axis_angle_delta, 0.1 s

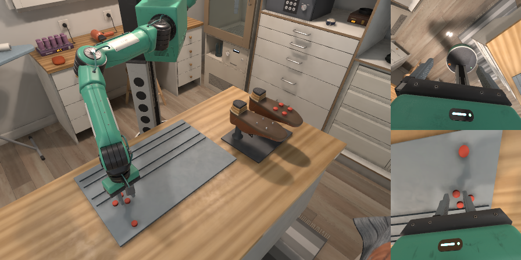R 74 -905 36, 0 0 -100, -63 -78 0, 34. L 416 184 371, 0 0 -100, 0 -100 0, 110. Base. Camera 376 -1391 797, -9 75 -65, 99 12 0

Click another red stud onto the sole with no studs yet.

right position: 0.0 0.0 -1.0
left position: 0.0 0.0 0.0; rotation: -0.31 0.95 0.08 0.1
base: 0.0 0.0 0.0
